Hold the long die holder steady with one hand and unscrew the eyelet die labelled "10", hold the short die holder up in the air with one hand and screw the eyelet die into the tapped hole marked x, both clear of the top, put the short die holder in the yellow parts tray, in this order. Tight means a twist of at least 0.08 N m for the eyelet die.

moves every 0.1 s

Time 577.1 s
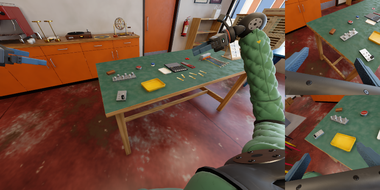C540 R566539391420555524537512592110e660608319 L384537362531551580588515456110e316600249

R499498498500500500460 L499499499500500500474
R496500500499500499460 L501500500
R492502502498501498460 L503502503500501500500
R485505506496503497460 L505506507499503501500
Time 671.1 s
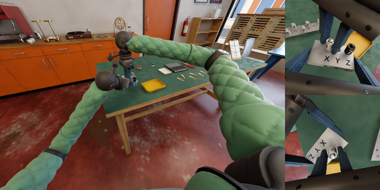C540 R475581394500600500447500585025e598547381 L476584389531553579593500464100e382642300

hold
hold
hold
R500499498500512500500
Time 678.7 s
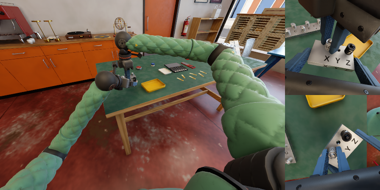C540 R475582394501600500544499410030e599540380 L476585389531553579593500463100e382642300

hold
R500498498
R500495499
R500491500
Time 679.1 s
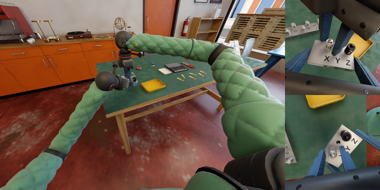C540 R475581394500600500543499410034e599539380 L476585389531553579593500464100e382642300

R500485501
R502480504
R505476512
R508475520501501500500
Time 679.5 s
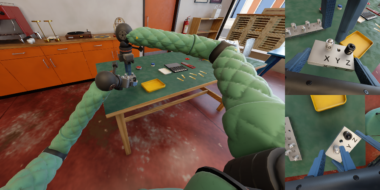C540 R477573398500600500543500410034e600536380 L476585389531553579593500464100e382642300

R515475527 L501497499501499500500
R522478530503500500500 L503497501501497500500
R531483530505500500500e519496492 L508496504501493499500
R539487528507500499500e525496489 L512495506501490499500
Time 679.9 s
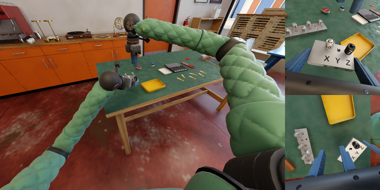C540 R489565411501600505543504410034e606533377 L479584390525553581596500471100e385642302

R539491520508500499500 L515496507501488500500e515491518
R533494512508500499500 L515496508501487500500e496472524
R530495509507500499500 L514496508501487500500e478450531
R531495509507500499500 L514497509501487499500e474434536
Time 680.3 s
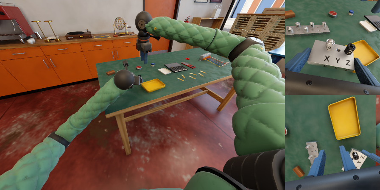C540 R503563417502599515543513411034e618532371 L485584394508553584599500490100e385630313

R533495509508500499500 L516498509500486499500e484433537
R536495510508500499500 L518497510500486500500e499438536
R542495512509500499500 L523498512501485500500e515445536
R548494513511500498500 L529500515501484500500e529453535
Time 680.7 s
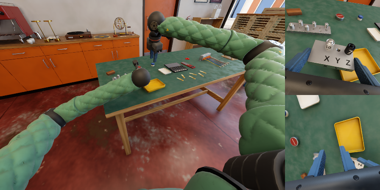C540 R520561423503596528543524413034e631533363 L494585400489553584599500513100e384603329

R553494515512500498500 L535502518501484500500e537451535
R554493515512500499500 L538503519501485500500e543444534
R554493515512500499500 L537505518501487500500e545448529
R555492515513500498500 L535506517501488499500e546457523
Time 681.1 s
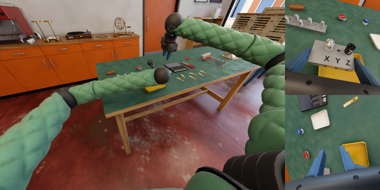C540 R543559430505589545544538419034e647536349 L510589409471553580594500534100e400581343

R554492515512500498500 L529509514501490499500e542467517
R552492515512500499500 L521511510501492500500e533478511
R547493514511500499500 L513513505500495500500e523483507
R541493511510500499500 L507513501e514482505
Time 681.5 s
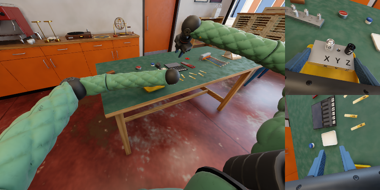C540 R565557437506581559545550426034e660541335 L518596413463554576590500544100e413569348

R531494508508500499500 L502511499501500500500e507485503
R521495505505500499500 L500507498e506490502
R511496502 L499501499e504494501
R504498500 Le505498501
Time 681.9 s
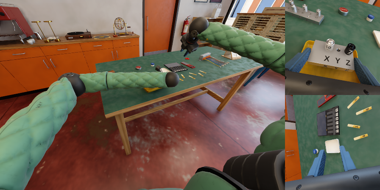C540 R574556439507577563545554429034e665543328 L518600414463553576590499544100e414564349

R500498499501500500500 L500497498
L500497498
hold
R499498498 L500497498501500501500e505499501
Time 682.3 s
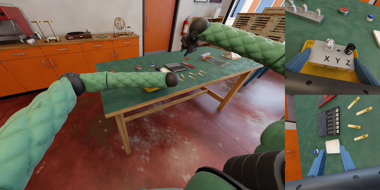C540 R574556439507577564545555430034e666543327 L518600414463553576590499544100e414563349

L500500498e508493502
L500504499501499501500e508492502
L500507499e509493502
L501509499e509494502
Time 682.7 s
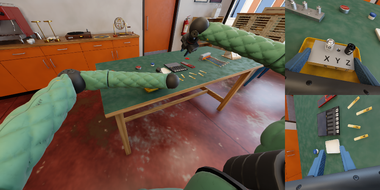C540 R574556439507577564545555430034e666543327 L518603414462553576589500545100e416559350

L500508499e506496501
L499506498e506496501
L499504498e506492501
L500502498e508491502
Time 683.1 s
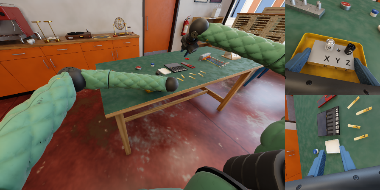C540 R574557439507576564545555430034e666543327 L518608414462553576589500545100e417557350

R499497499e497502504 Le508488501
L500498498e506494501
Le506497501
hold
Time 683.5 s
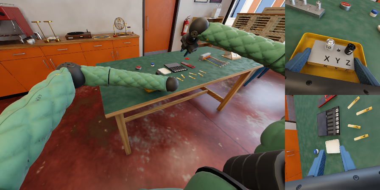C540 R574556439507577564545555430034e666543328 L518608414462553576589500545100e418552350

hold
L500497498
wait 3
L499498499500500500510
hold
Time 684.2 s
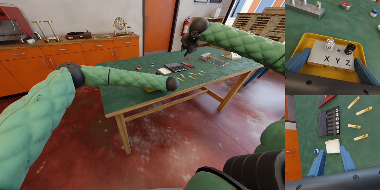C540 R574556439507576564545555430034e666543328 L518607414462553576589500545110e418552350

hold
hold
hold
L500496498e507498501
L500493497e508488501
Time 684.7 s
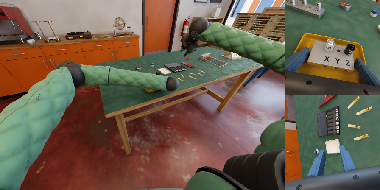C540 R574557439507577564545555430034e666543328 L519607414462553576589500545110e418551350

L501486496e508476500
Re498501503 L501480495e508467499
L500474492499502500500e506465498
L498470490498504500500e495469496
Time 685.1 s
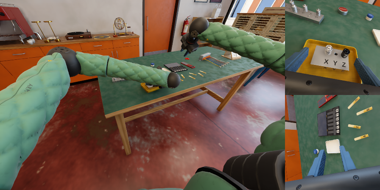C540 R573556439507577564545555430034e666543328 L519599412463553576590501543110e419536350

L495472487495509499500e482480494
L493470485494513499500
L489470482492517498500
L488471479491520498500
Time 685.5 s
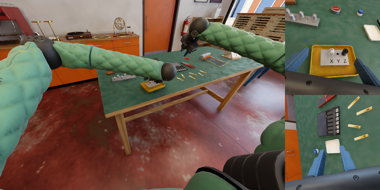C540 R574556439507577564545555430034e666543328 L516586405481562576597502523110e407526346

L486471478491522498500
L487472478491522498500e453501484
L488475479491520499500e460507486
L490479482492517499500e467505487
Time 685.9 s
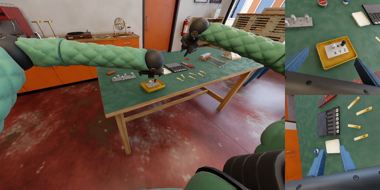C540 R574556439507576564546555430034e666543328 L511575396505571570600502492110e386524339

R500499499 L493484487494512499500
L495489492497508499500
L498494495
hold
